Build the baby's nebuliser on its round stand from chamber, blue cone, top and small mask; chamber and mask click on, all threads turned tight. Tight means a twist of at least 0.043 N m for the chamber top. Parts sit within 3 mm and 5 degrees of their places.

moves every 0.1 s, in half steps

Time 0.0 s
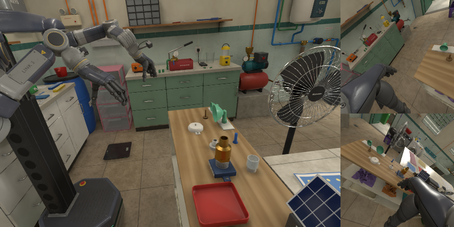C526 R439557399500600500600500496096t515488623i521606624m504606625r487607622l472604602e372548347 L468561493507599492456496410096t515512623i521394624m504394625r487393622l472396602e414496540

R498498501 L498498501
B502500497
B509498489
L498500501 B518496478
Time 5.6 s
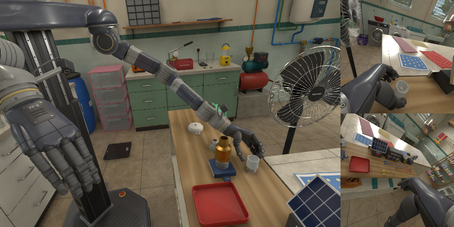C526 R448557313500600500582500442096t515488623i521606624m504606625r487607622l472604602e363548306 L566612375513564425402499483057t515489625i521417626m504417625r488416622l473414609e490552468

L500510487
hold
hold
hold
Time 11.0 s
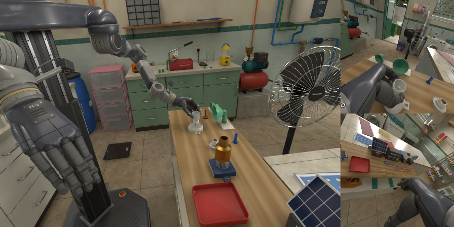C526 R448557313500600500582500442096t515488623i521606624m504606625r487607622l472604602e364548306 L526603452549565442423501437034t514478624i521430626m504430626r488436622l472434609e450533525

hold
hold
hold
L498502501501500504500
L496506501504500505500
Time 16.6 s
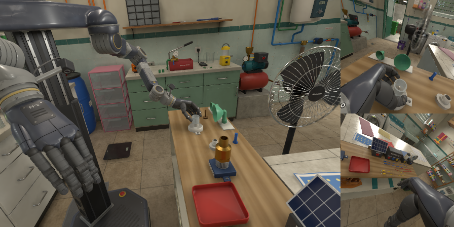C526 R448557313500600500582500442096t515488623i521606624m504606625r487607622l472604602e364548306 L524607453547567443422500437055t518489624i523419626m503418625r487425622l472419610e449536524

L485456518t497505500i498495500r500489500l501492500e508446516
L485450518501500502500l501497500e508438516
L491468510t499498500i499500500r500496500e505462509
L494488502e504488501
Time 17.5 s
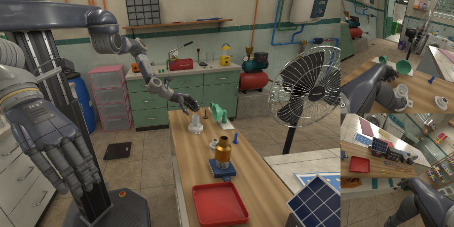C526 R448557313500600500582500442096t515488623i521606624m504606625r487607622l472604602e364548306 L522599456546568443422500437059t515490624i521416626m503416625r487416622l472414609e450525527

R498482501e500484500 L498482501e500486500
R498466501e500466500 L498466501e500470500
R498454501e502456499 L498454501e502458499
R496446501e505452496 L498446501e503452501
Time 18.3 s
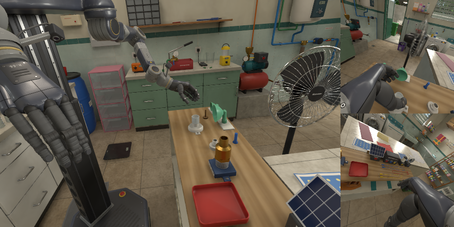C526 R448541313500600500582500443096t515488623i521606624m504606625r487607622l472604602e364532305 L522584456546568443423500437059t515490624i521416626m503416625r487416622l472414609e450509527

R498484501e494478506 L498482501e501482497
Le501494497
hold
hold
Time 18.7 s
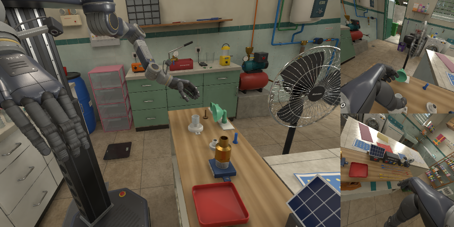C526 R448538313500600500582500443096t515488623i521606624m504606625r487607622l472604602e364529306 L522581456546568443423500437059t515490624i521416626m503416625r487416622l472414609e450506527

hold
hold
Lt500501500i500498500m501504499
Lt500507501i498491501m501519491r500509498l501505500
Lt500516501i496484500m501535474r501532483l503525496
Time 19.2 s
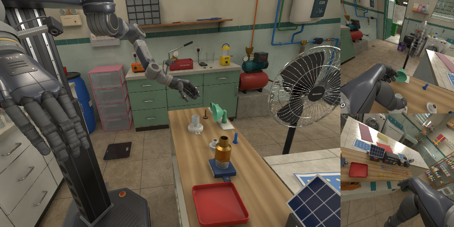C526 R448538313500600500582500442096t515488623i521606624m504606625r487607622l472604602e364529306 L522581456546568443423500437059t515491624i521413626m504422623r487418621l473415610e450506527

Lt500520499i495482498m502535457r502543458l507545477
Lt500516498i498487497m499520462r503532451l506541457
Li496491497m500509475r502513465l503521455
Ll501504474
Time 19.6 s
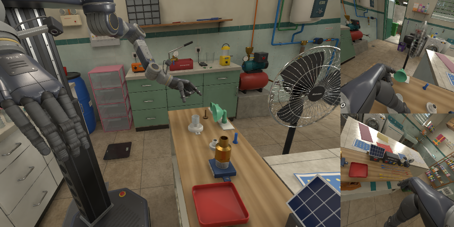C526 R448538313500600500582500442096t515488623i521606624m504606625r487607622l472604602e364529306 L522581456546568443423500437072t515512623i516395624m505456578r490460571l479462565e450506527

Lm501501495l500499490
L497500499t500498501i499502501r500500496l500499497
L510508486500496500500t500489502i499510502
L527518469500494500500t500484501i499511501
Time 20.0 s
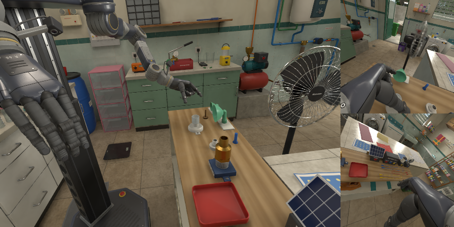C526 R447538313500600500582500442096t515488623i521606624m504606625r487607622l472604602e364529306 L524582454547568444424499435064t515508624i515401625m506457574r490460567l478461560e452508526

L545528453501490497500i500514501e533580461
L556536442501486497500t500492500i500511500e530600447
L561540437500486500500i500512500e527606431
L562540434500486500500t500499498i500511500e515608421
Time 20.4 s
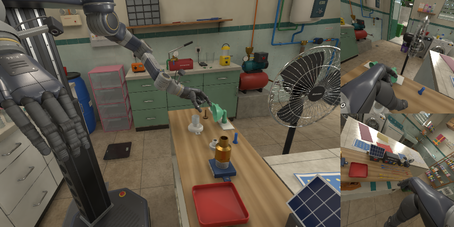C526 R448538313500600500582500442096t515488623i521606624m504606625r487607622l472604602e364529306 L538590441552568449430500429045t515496625i515416626m506457574r490460567l478461560e459527515

L560540435500484500500t500492500i500511500e501612404
L560540435499484498500t500489500i500511500e494606392
L559542437499484498500t500489500i500505500e511576392
L557542440502486499500t500491500i500505500e540540401
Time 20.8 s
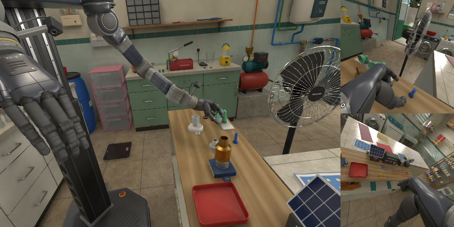C526 R448538313500600500582500442096t515488623i521606624m504606625r487607622l472604602e364529306 L550598429557568454438500422030t515486625i515426626m506457574r490460567l478461560e461548493

L547534452502488499500t500491500
L533526467499492498500t500494499i501512498m500500499r500500499l500500499
L518514485t500500499i500501500m500500501l501500500e512508466
L506502498499498498500t500498500m500500501
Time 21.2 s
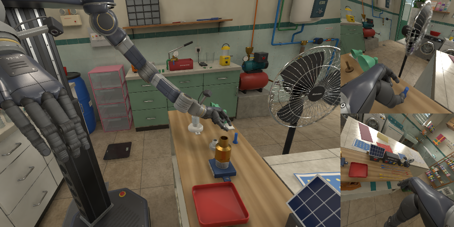C526 R448538313500600500582500442096t515488623i521606624m504606625r487607622l472604602e364529306 L558605421560568458443500418020t515479624i515432625m506457574r490460566l479461559e467551481

Lm500500501
hold
L500498500t500499500
hold
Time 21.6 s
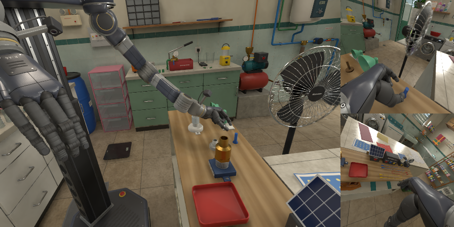C526 R448538313500600500582500442096t515488623i521606624m504606625r487607622l472604602e364529306 L558605421561568458443501418020t515477625i515429626m506457575r490460566l479461560e467551480

L503502497
L510510492
L518518490e509504471
L523524486e508506463
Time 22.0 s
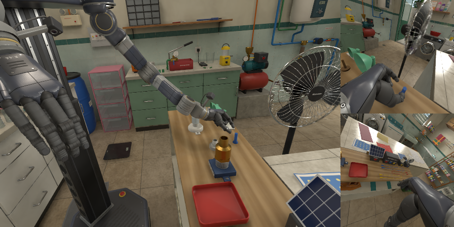C526 R448538313500600500582500442096t515488623i521606624m504606625r487607622l472604602e364529306 L561607420561568458443501418020t515477624i515429626m506457575r490460566l479461560e469552477

L522526484
L520522485
L517516488498500501500
hold
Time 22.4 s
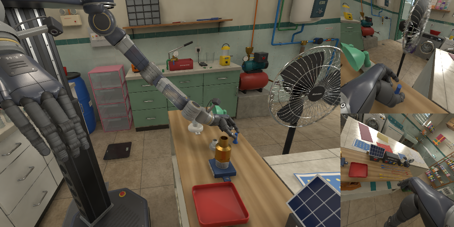C526 R448538313500600500582500442096t515488623i521606624m504606625r487607622l472604602e364529306 L566613416560568458443500418020t515478624i515429626m506457575r490460566l479461560e472551470

L500500500
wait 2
Lt500495500i500506500
hold
Lt500495500i500506500
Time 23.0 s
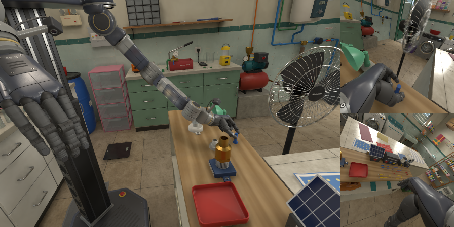C526 R448538313500600500582500442096t515488623i521606624m504606625r487607622l472604602e364529306 L566613416560568458443500418015t515474624i515433626m506457574r490460566l479461560e473551470

Lt500495500i500507500
Lt500496500i500506500
Lt500496500i501507500
Lt500496500i501507500
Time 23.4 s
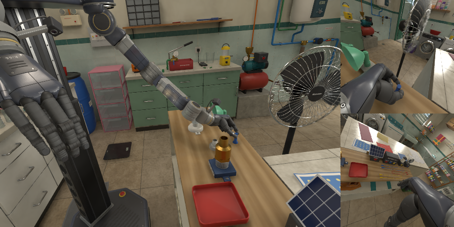C526 R448538313500600500582500442096t515488623i521606624m504606625r487607622l472604602e364529306 L566613416560568458443500418006t515469624i516440626m506457575r490460566l479461560e473551470

Lt500495500i501507500
Lt500495500i501507500
Lt500496499i501505498
Lt500492497i501510496m500500498r500499498l500500498
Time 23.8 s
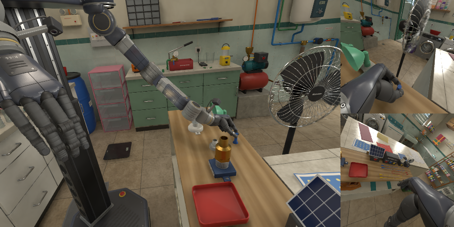C526 R448538313500600500582500442096t515488623i521606624m504606625r487607622l472604602e364529306 L566613416560568458443500418002t515468625i516445627m506457575r490460566l479461560e473551470

Lt501486495i502513494m500500497r500500497
L499492503t502483494i502510495m500500497l500500497
L499472503m500500497r500500497
L488452508t502486495i502511495m500500497r500500497l501500498
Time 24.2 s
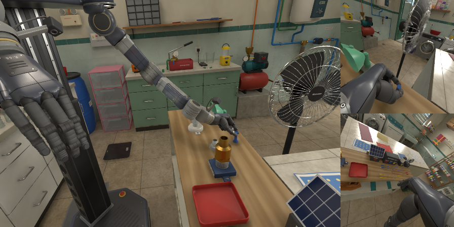C526 R448538313500600500582500442096t515488623i521606624m504606625r487607622l472604602e364529306 L566612416560568458443500418001t515467624i517445626m506457572r490460563l479460557e472551471

L469442528500502500500t501488496m500500497r500500497l501499498e468506549
L449446547502506499500e444512566
L434456561t501489497i502513495m500500497r500500497l500500498e421516570
L426466568499506498500e408514566
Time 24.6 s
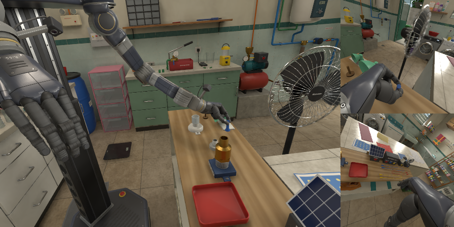C526 R448538313500600500582500443096t515488623i521606624m504606625r487607622l472604602e364529306 L556599425559568457441500419000t516466624i517445626m506457568r491460560l479460555e460554484

L424470569499506498500m500500497r500499497l500500498e411502567
L426470566500506500500e429480575
L424470569500506500500m500500497l500499498e463446595
L423474571500506500500e489416608
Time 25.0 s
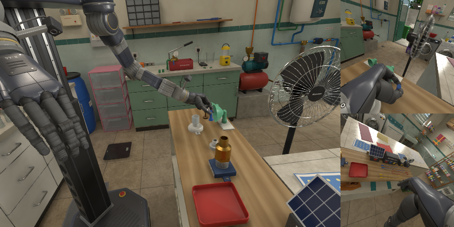C526 R447538313500600500582500442096t515488623i521606624m504606625r487607622l472604602e364529306 L542593437558567455438501422001t516466624i517445626m506457565r491459557l479460553e444549502

L427480565m500499498r499499499e513398599
L437488558501504502500e527398577
L459510540e521432543
L478528522500504500500r500498499l500499499e512472515
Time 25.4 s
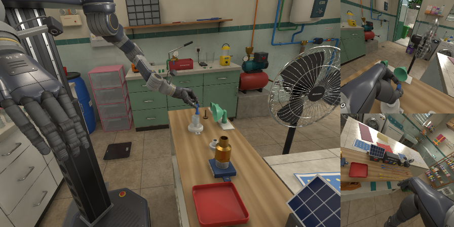C526 R448538313500600500582500443096t515488623i521606624m504606625r487607622l472604602e364529306 L526590451557568453435501424001t516466624i517445626m506456563r490459556l479459552e446530518

L490520508e508492504
hold
L498500501
hold
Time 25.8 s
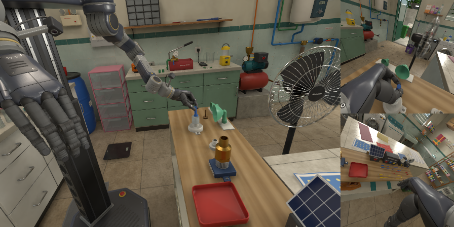C526 R448538313500600500582500442096t515488623i521606624m504606625r487607622l472604602e364529306 L525593452556568452434501425001t516466624i517445626m506456563r490457556l478458551e447529519

hold
L499506503503500503500
L501514502504500505500t502488496m500499500
L503518501504500505500
L501518502504500505500
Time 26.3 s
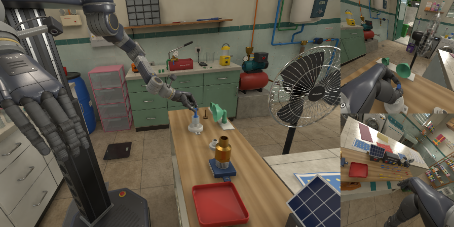C526 R448538313500600500582500442096t515488623i521606624m504606625r487607622l472604602e364529306 L526596452554570454434501425001t516466624i517445626m506455563r490457556l478458551e449530518

L498516501
L498512501
L498506501
hold
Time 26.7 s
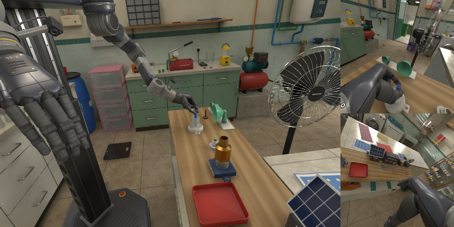C526 R448538313500600500582500442096t515488623i521606624m504606625r487607622l472604602e364529306 L526599452553571454434500425001t516466624i517445626m506455563r490457556l478458551e449531517

hold
L499508503
L499518503
L496518501
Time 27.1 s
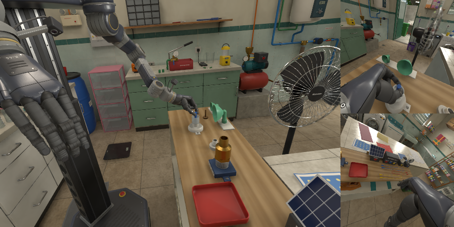C526 R448538313500600500582500442096t515488623i521606624m504606625r487607622l472604602e364529306 L526602452553571454434500425001t516466624i517445626m506455563r490457556l478458551e449532516

L498514501
L498508501
L498504501
L498502501
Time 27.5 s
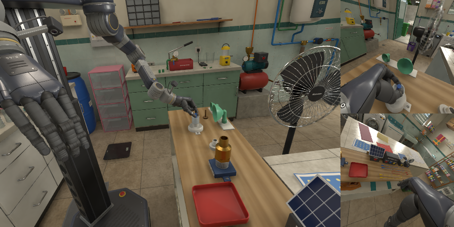C526 R448538313500600500582500442096t515488623i521606624m504606625r487607622l472604602e364529306 L526603452553571454434501425001t516466624i517445626m506455563r490457556l478458551e448533516

hold
hold
R498516501 L498500501t500494499i500507498
R498538501 L498498501t499500500i500501500
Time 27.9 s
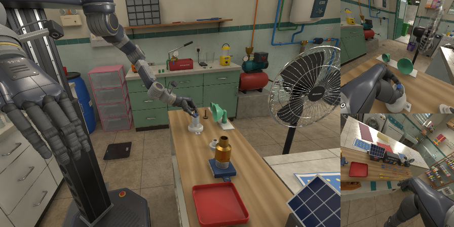C526 R448541313500600500582500443096t515488623i521606624m504606625r487607622l472604602e363530307 L526603452553571454434501425002t517467624i517444626m506455563r490457556l478458551e448533516

R496556501 Lt500502500i500499500e508496499
R498568501 Lt500502500i500497500
R498574501e471540538 Lt500503500i500496500
R498574501e471536538 L498496501t500508500i499489500m500500502r500501502l500501501
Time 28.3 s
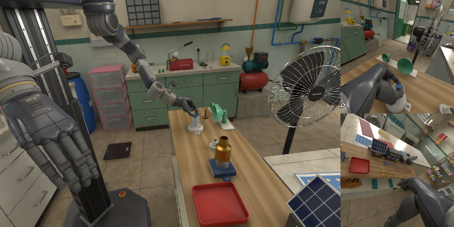C526 R448554313500600500582501443096t515488623i521606624m504606625r487607622l472604602e357539314 L525603452553571454434501425005t517469624i517442626m506455563r490457556l478458551e449532516

R498562501e478528533 L496480501502500499500t499517500i499484500m500502506r500504503l501503503
R498544501e485520524 L496462501505502502500t499520500i499484500m500501504r500501505l500501504
R496522501 L502454489511508509500t499510500i499491499m500501507r500501504l500501503
L510456469520514514500t499499500m500500506r500498505l500500506
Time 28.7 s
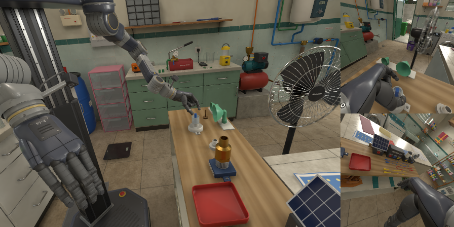C526 R447564313500600500582500443096t515488623i521606624m504606625r487607622l472604602e354543319 L526596451548577457431502427030t515486624i516425625m506456570r490459561l478460555e452528518

R498500501 L518478447525518517500i499500500r500501505
L523502433527518516500m500500503r500501505l501501504e590498450
L528514427527518518500e592502436
L528516427526518519500e585502428
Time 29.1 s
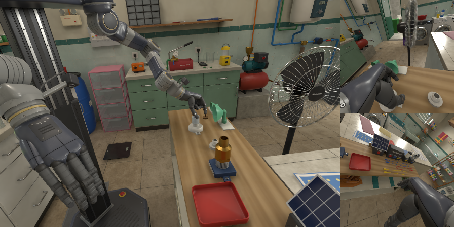C526 R448564313500600500582500443096t515488623i521606624m504606625r487607622l472604602e354543320 L530596438533588467422505437025t515481624i515425626m506456574r490460566l479461559e471526508

L524514428525518517500e578498424
L524512430525518517500e573494418
L526514429526518519500e567494411
L526516428526518519500e558492406
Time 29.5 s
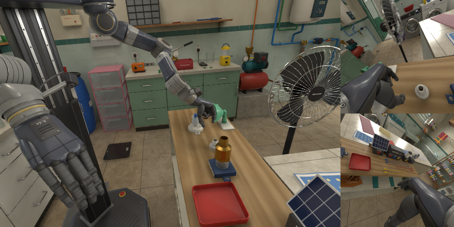C526 R447564313500600500582500443096t515488623i521606624m504606625r487607622l472604602e353543320 L537601421514598483413504451025t515481624i515425626m506456574r490460566l479461560e487526491

L526514428525518517500e549490403
L523514433524518515500e539490404
L513520453519514512500
L506522475513510508500
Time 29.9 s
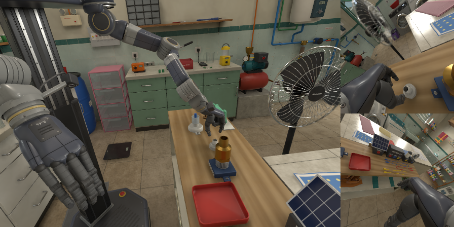C526 R447564313500600500582500443096t515488623i521606624m504606625r487607622l472604602e353543320 L541605409501600499408501462025t515481624i515425626m506456574r490460566l479461560e496524472

L501514491
L500504500501502502500
R499498503
L499498503
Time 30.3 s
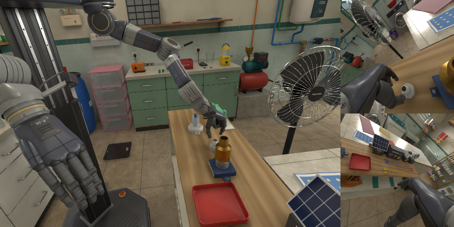C526 R447564313500600500582500443096t515488623i521606624m504606625r487607622l472604602e353543320 L541606409499600500407500463025t515481624i515425626m506456574r490460566l479461560e496524469

L498502501
L498516501
L498532501499500498500
L499538503
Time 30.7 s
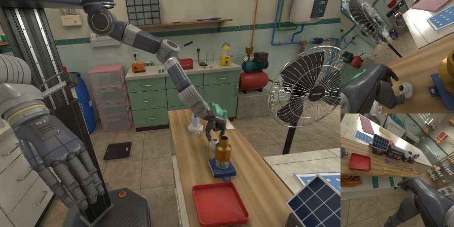C526 R447564313500600500582500443096t515488623i521606624m504606625r487607622l472604602e353543320 L541611409500600500407500463025t515481624i515425626m506456574r490460566l479461560e495526468

L497536503e495514485
L496522501
L498506501
hold
hold
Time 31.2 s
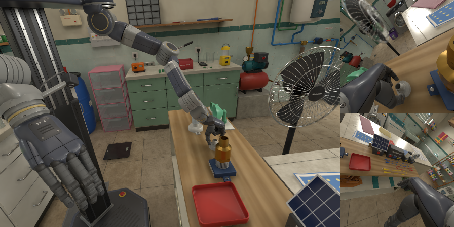C526 R447564313500600500582500443096t515488623i521606624m504606625r487607622l472604602e354543320 L541616409500600500407500463025t515481624i515425626m506456574r490460566l479461560e494528466

Lt500496500i500506500
hold
Lt500496500i500506500
Lt500496500i500506500
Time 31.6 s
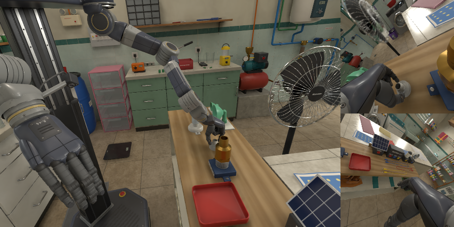C526 R447564313500600500582500443096t515488623i521606624m504606625r487607622l472604602e354543320 L541615409500600500407500463019t515477624i515431626m506456574r490460566l479461560e494528466

Lt500496500i500506500
Lt500496500i500506500
Lt500496500i501507500
Lt500496500i501507500
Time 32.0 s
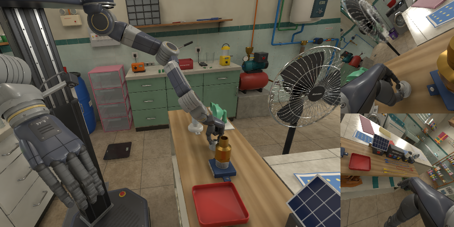C526 R447564313500600500582500443096t515488623i521606624m504606625r487607622l472604602e354543320 L541615409500600500407500463011t515473624i515438626m506456574r490460566l479461560e494528466

Lt500496500i501507500
Lt500495499i500506498
Lt501485496i502514494m500500498r500500498l500499498
Lt502476492i504522490m500500497r500500497l501500497
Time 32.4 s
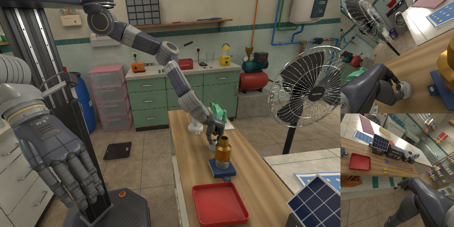C526 R447564313500600500582500443096t515488623i521606624m504606625r487607622l472604602e354543320 L541615409500600500407500463009t515473625i516441626m506456574r490460566l479461559e494528466

Lt503474491i505524489e494512500
Lt503474490i504525489m500500497r500500497l501500497e479532505
L498498501t504474491i504525489m500500497r500500497e467546509
Lm500500497l500500498e461550505
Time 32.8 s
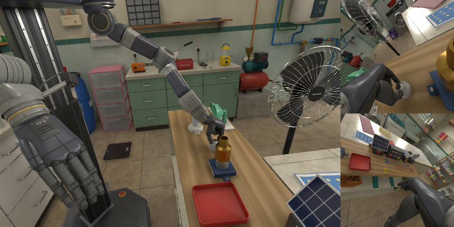C526 R447564313500600500582500443096t515488623i521606624m504606625r487607622l472604602e353543320 L541615409500600500407500463007t514471624i517441626m506456569r490460561l479461555e490534468

Lm500500497r500500497l500500498e460550501
Le461546497
Lt505475491m500500497r500500497l500499498e459544493
Le458542489
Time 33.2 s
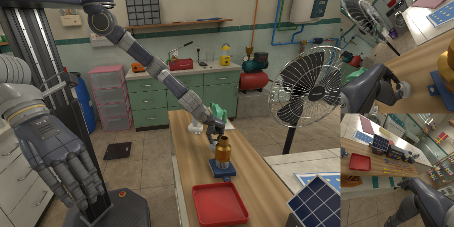C526 R447564313500600500582500443096t515488623i521606624m504606625r487607622l472604602e354543319 L541615409500600500407500463007t514471624i516441626m507456566r491460559l479460553e481544468

Lm500500497r499499498l500499498e459538485
Le460534482
Le461532480
Lm500499498r500499499l500499499e462528477
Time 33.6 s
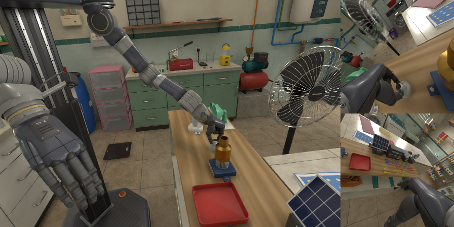C526 R447564313500600500582500443096t515488623i521606624m504606625r487607622l472604602e354543319 L541615409500600500407500463007t515471624i516441626m507456564r490459557l479460552e472552464

Le464524476
Le466522474
Lt505474491r500498499e467520473
Le470516474
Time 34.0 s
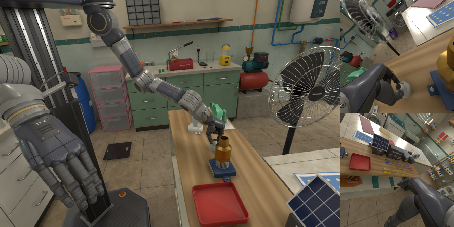C526 R447564313500600500582500443096t515488623i521606624m504606625r487607622l472604602e354543319 L541615409500600500407500463008t515471624i516441626m507455562r490458556l478459551e464557459

Le472512474
Le474510473
Le476510474
Le478508474
